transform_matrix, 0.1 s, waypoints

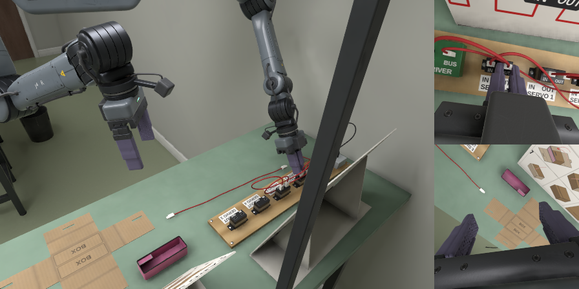R 375 78 338, 10 14 -99, 95 -32 5, 94. L 266 563 70, 50 19 -85, 36 -93 0, 11. Base. Camera 878 81 708, -76 25 -60, 29 96 2
right matrix: 0.308 0.947 0.096 0.375 0.938 -0.319 0.137 0.078 0.161 0.047 -0.986 0.338; gripper: 0.094
left matrix: 0.791 0.357 0.497 0.266 0.301 -0.934 0.192 0.563 0.533 -0.002 -0.846 0.070; gripper: 0.011
base: 0.000 0.000 0.000

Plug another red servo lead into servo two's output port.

right matrix: 0.309 0.946 0.095 0.375 0.938 -0.320 0.135 0.078 0.158 0.047 -0.986 0.338
left matrix: 0.790 0.362 0.494 0.264 0.306 -0.932 0.194 0.562 0.531 -0.002 -0.848 0.064; gripper: 0.000
